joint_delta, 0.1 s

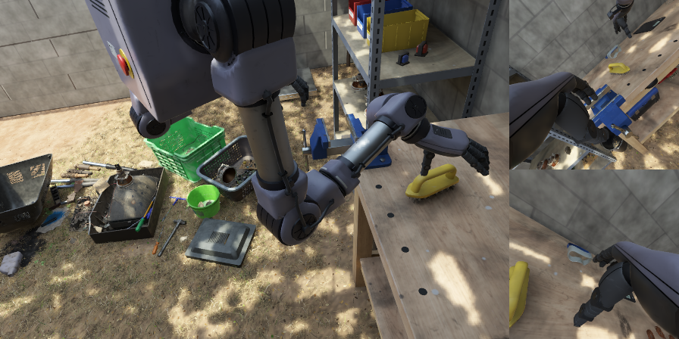R joints -3 3 114 147 73 -135, 480 -282 1083, 18 -19 -97, 68 -68 26, 96, tips 15 -12 123, 26 105 124, 5 106 125, -16 106 122, -40 102 103. L joints -17 10 131 39 -72 -35, 374 194 1111, 16 -15 -98, -70 68 -22, 60, tips 15 -9 125, 24 -84 125, 5 -84 125, -14 -85 122, -35 -82 111. Torso joints 720. Base. Camera -176 -625 1673, 33 71 -63, 83 -53 -16

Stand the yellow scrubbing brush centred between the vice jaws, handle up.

R500501500501501500500 L589408495434373486501t500500500i500500500m500499500r500500500l499497499 B500500500
